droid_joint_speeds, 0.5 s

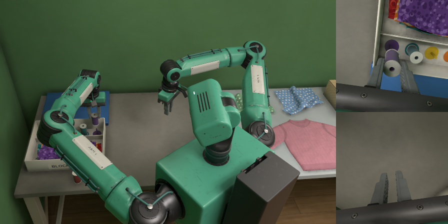R joints 116 46 -101 121 109 -88 54, 467 -174 203, 0 0 -100, -33 94 0, 15. L joints 105 13 -111 66 111 -79 15, 712 56 123, 0 0 -100, 57 82 0, 28. Torso joints 538. Base. Camera -329 563 1136, 55 -51 -66, -65 -76 5

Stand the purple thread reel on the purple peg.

[0.00, 0.00, 0.00, 0.00, 0.00, 0.00, 0.00, 0.87, -0.05, -0.01, -0.01, -0.01, -0.04, 0.04, 0.01, 0.78, 0.000, 0.000, 0.000, 0.000]
